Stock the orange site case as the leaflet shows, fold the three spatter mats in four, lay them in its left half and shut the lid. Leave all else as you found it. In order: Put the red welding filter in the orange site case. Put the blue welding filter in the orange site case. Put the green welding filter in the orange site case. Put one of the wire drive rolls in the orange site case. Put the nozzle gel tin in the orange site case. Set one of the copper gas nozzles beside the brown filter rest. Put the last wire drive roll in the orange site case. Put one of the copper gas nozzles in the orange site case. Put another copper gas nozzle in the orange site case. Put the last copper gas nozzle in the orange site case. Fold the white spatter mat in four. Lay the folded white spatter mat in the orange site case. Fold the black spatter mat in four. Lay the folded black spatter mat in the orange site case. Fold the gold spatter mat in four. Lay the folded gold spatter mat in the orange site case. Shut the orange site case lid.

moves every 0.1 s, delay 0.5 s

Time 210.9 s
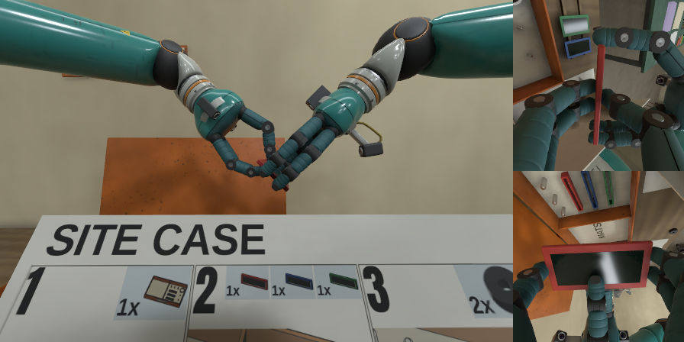C505 R509506316430571512483500402105t500438646i512560647m488560647e609477265 L504503317570571488570429488000t500509645i512491646m488491646e406467276 E500505

Rt500497500i500504500m500504500
Rt500492500i500507500m500507500
Rt500494500i500506500m500506500
Ri500504499m500504499
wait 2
Ri500501500m500501500
hold
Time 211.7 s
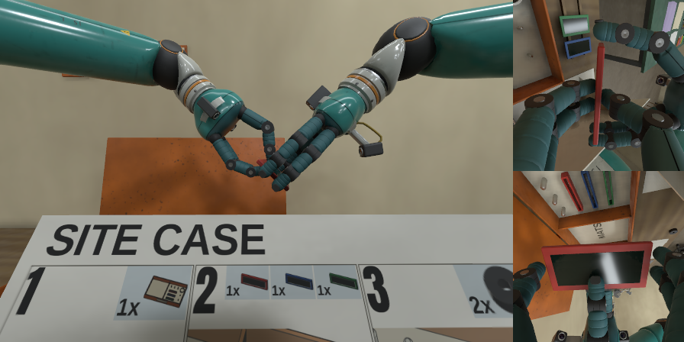C505 R509506316430571512483500402117t500432646i512566647m488566647e609477265 L504503317570571488570429488000t500509645i512491646m488491646e406467276 E500505

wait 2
R504496499
R508492498
R509491498
R509491499
R509490499
R509491499
R505495499
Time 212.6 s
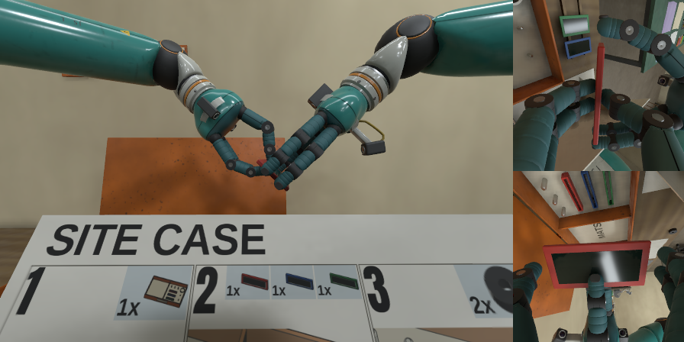C505 R510505316430571512483500402125t500428646i512571647m488571647e609477265 L504503317570571488570429488000t500509645i512491646m488491646e406467275 E500505

R502498499
hold
hold
R504501501498502498500 L498502501501502502500
R508501501496503496500 L495504502503504503500
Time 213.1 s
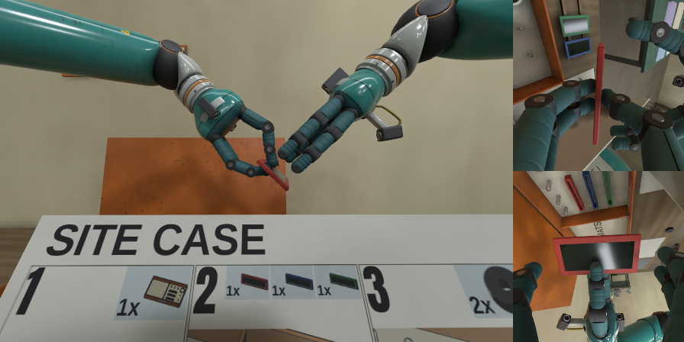C505 R515500315430571513483500402125t500428646i512571647m488571647e612474262 L504503317570571488570429488000t500509645i512491646m488491646e406467275 E500505

R513501501494505494500 L493507504505506505500
R516502501493507493500 L490509505507507506500
R517502501492508492500 L490510505508508506500
R518503501491508492500 L489510505508509506500
R518502502492507492500 L489510505508509507500
R518503501492507492500 L490510506508508507500
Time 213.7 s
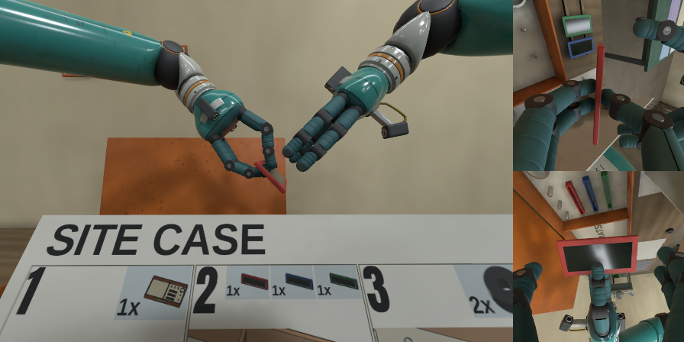C505 R517500315433573512480498402125t500428646i512571647m488571647e613473262 L503504317568573487571431484000t500509645i512491646m488491646e406466276 E500505

R517502501492508491500e497488500 L490510505508508507500
R517502501492508491500e496488501 L490510505508509506500
R517502502492507492500e496491502 L490509505508509506500
R517505501492508492500 L490511505508508507500
R514506501493509493500 L490510505508508507500
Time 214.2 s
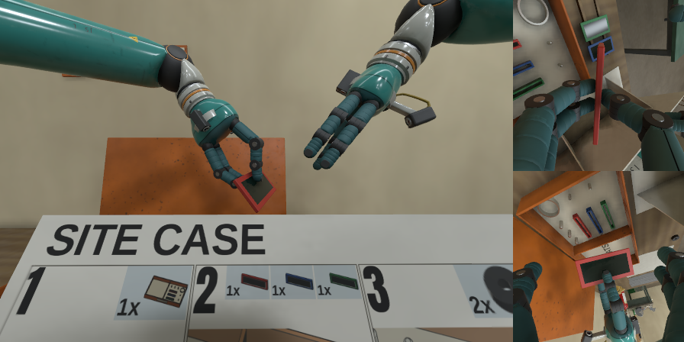C505 R527501315445583509466487407125t500428646i512571647m488571647e613469261 L497510320557582489574443464000t500509645i512491646m488491646e408466276 E500505

R511509500494510493500 L490509505508509506500e501495499
R508513499496511494500 L490510504507509506500t500481490
R506515499497512495500 L491510505507509506500
R506517499497512495500 L493511505506509506500
R505516499498512495500 L494510506505510506500
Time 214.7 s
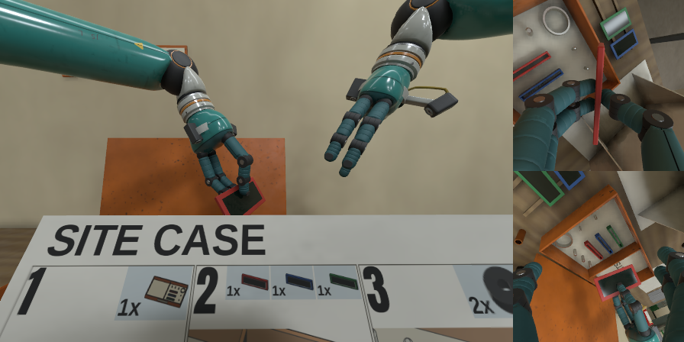C505 R537503316459591503450480416125t500428646i512571647m488571647e611464262 L492516323545589493573459445000t500509645i512491646m488491646e409465277 E500505

R505516499498513495500 L495509506503511506500
R505516498497513495500 L497509505502512505500
R505516499497512495500 L498509505502512505500
R505517499498512495500 L497509506503512505500
R504517498498513495500 L497509505503512505500
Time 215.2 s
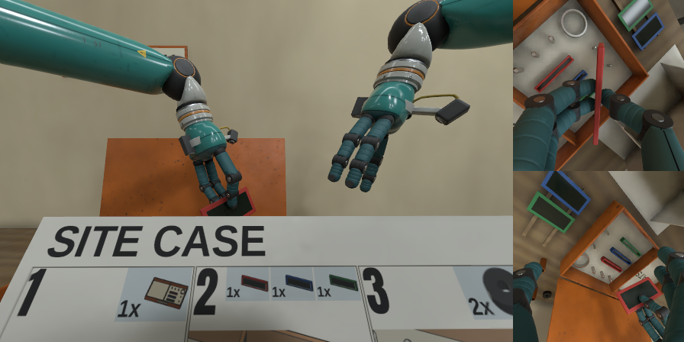C505 R541510315468595502433479428125t500428646i512571647m488571647e611464262 L487521326535594498566474430000t500509645i512491646m488491646e410464277 E500505

R505516498497513495500 L497509505502512505500
R505516499497512495500 L497509505502512505500
R505516499498512495500 L498510506502512505500
R505517499498513495500 L498510505502512506500
R505516499498513495500e496500504 L497509505502511506500
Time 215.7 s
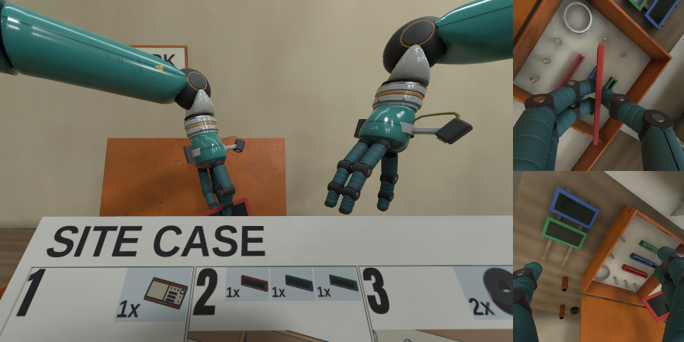C505 R544519315479598505415484449125t500428646i512571647m488571647e611465262 L484526329524597497550485414000t500509645i512491646m488491646e415466279 E500505

R505516499497512495500 L497508505503512505500
R505516499497512495500 L497509505503512505500
R505517499498512495500 L497509505502512505500
R505520499498511496500 L498510505502511505500
R503525499499508497500 L498514504502510504500
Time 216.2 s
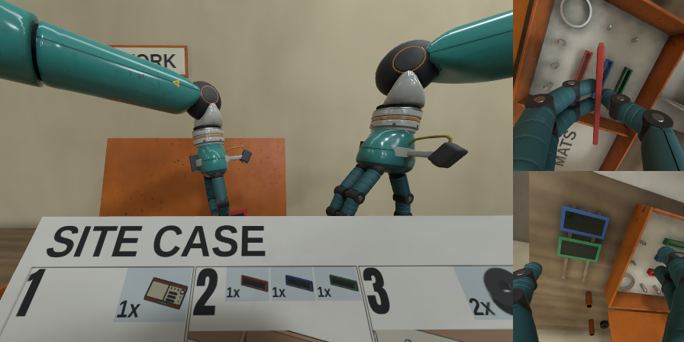C505 R547527314488599504405490469125t500428646i512571647m488571647e610467263 L483531332515599496532492406000t500509645i512491646m488491646e421468281 E500505

R502530499499505498500 L498519504502508503500
R501530498 L498522502501505502500
R500528499 L499523501i500516492
R500522499 L501519501
R500515499 L500515500
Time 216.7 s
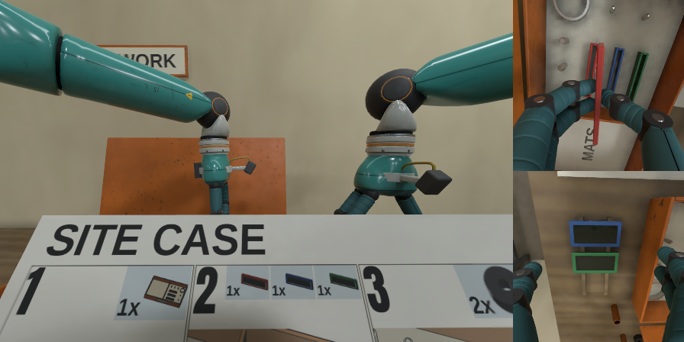C505 R550537313498600501400498494125t500428646i512571647m488571647e608469266 L481536335503600499509498400000t500509645i512491646m488491646e426470282 E500505

R500508499 L500507500
hold
L500500500
hold
hold
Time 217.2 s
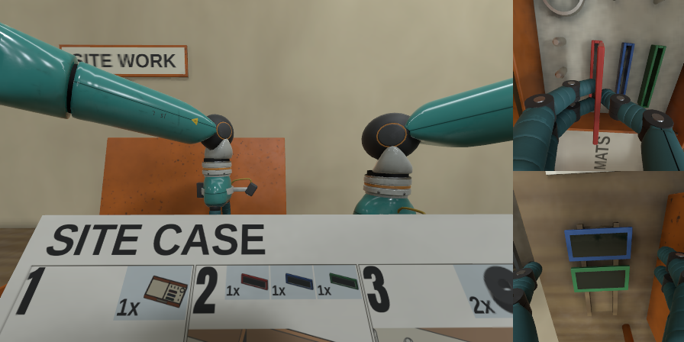C505 R551552313500600500400500499125t500428646i512571647m488571647e607476267 L480547336500600500500500400000t500509645i512491646m488491646e428476283 E500505

R500503501 L499501500
R500507501t500501500 L499503501500501500500
R500513500e497503502 L498505502
R500516500500501500500 L498506502
R499516501i500499500 L498506502
R499517500 L498507502500501501500
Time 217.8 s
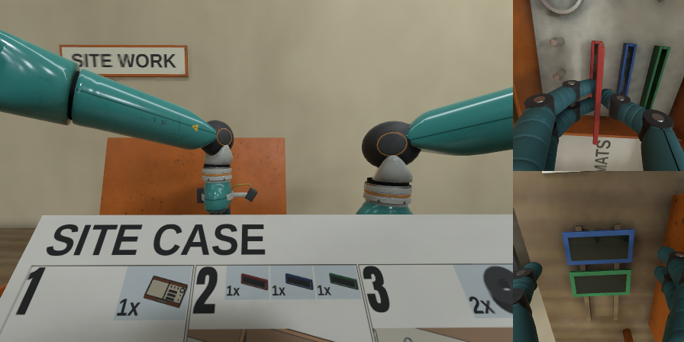C505 R551554313500600500400500499125t500428646i512571647m488571647e607478267 L480549336500600500501500400000t500509645i512491646m488491646e428477283 E500505

R500517500 L498506502
R500517500 L499506501
R500515500t500504501i500497501m500497501 L499506501
R500512500t500499500i500501500m500501500 L500506501
R500509500t500500499i500500499m500499500 L500504500
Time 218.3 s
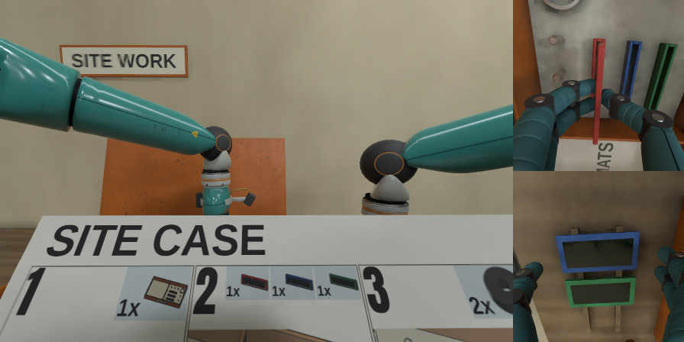C505 R550562313500600500400500499124t500429646i512570647m488571647e605480268 L479552337500600500499500400000t500509645i512491646m488491646e429478283 E500505

R500507500t500499499i500501499
R500504500 L500501500
hold
hold
hold
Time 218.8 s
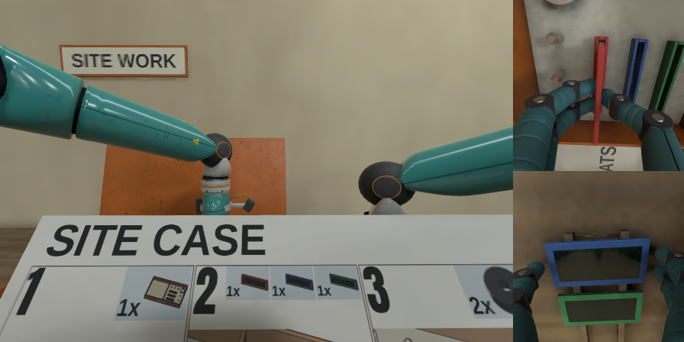C505 R550570313500600500400500499122t500430646i512569647m488570647e604485269 L479556337499600500499500400000t500509645i512491646m488491646e430480283 E500505

L501501500
L501502500
L501503499
L501504500
L500504500
L500503500
L500503500
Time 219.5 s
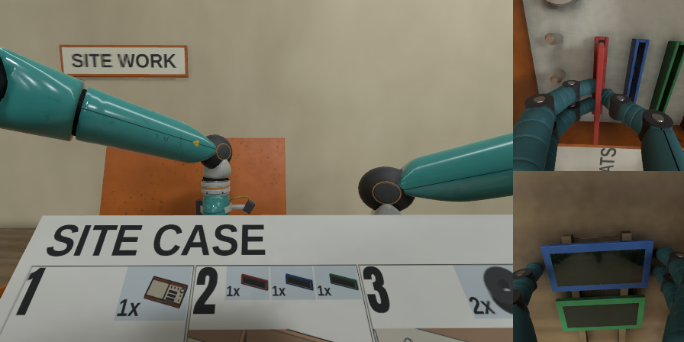C505 R550571313500600500400500499122t500430645i512569646m488569647e604486269 L479556337499600500499500400000t500509645i512491646m488491646e430481283 E500505

L500504500
L499504500
L500503500
L500503500
L500504500
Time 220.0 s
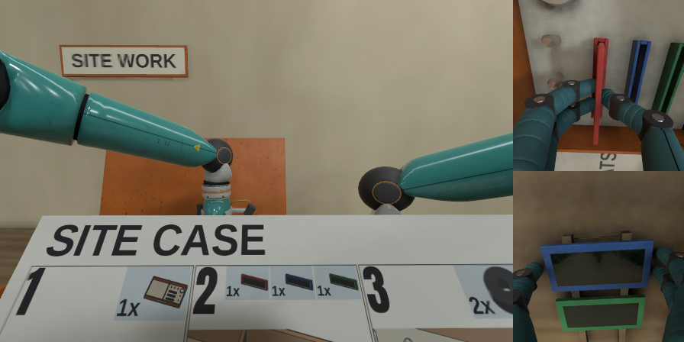C505 R550571313500600500400500499122t500430645i512569646m488569647e604486269 L479558337499600500499500400000t500509645i512491646m488491646e430482283 E500505

L500504500
L500504500
L500504500
L500504500
L500503500
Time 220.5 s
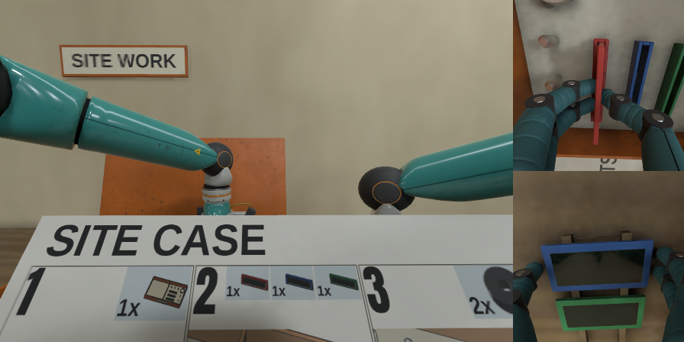C505 R550571313500600500400500499122t500430645i512569646m488569647e604486269 L479560337499600500499500400000t500509645i512491646m488491646e431483283 E500505

L500504500
L500505500
L500500500
hold
hold
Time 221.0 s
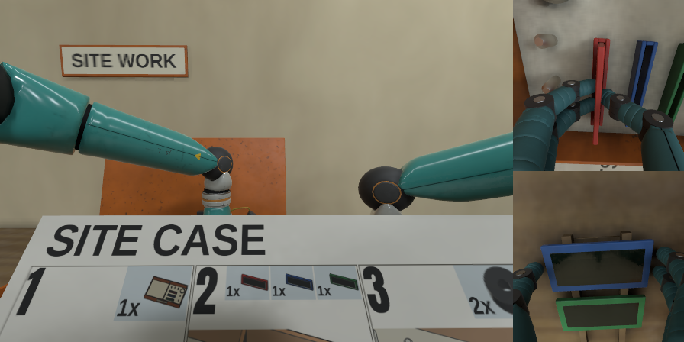C505 R550571313500600500400500499122t500430645i512569646m488569647e604486269 L479562337499600500499500400000t500509645i512491646m488491646e431484283 E500505

hold
hold
hold
hold
L500502499
